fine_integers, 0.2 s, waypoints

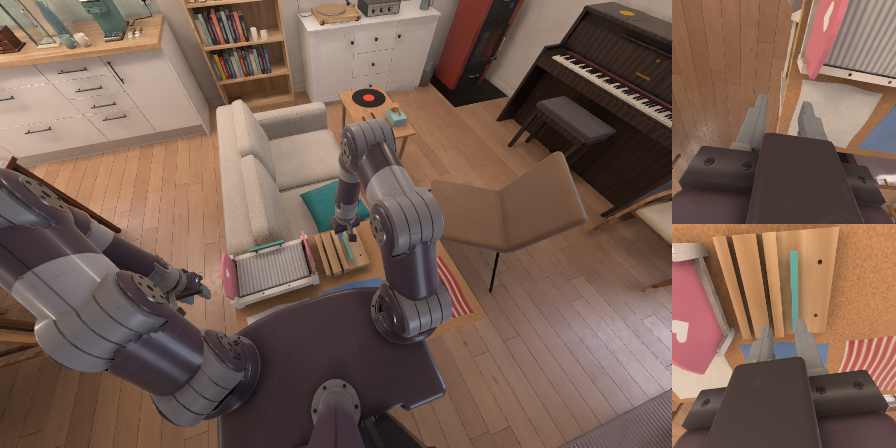R 404 -178 168, -1 1 -100, 12 -99 -1, 28. L 301 323 236, -1 -1 -100, 0 -100 1, 39. Base. Camera 8 -20 947, 50 -16 -85, -30 -95 0
40425,-17848,16773,-31264,-1854,131,2795,30118,32328,23568,31313,5,-118,3913,0,0,0

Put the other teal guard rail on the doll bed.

40159,-19590,14302,-31318,-215,137,2795,30107,32307,23558,31318,6,-122,3913,-1,16,2
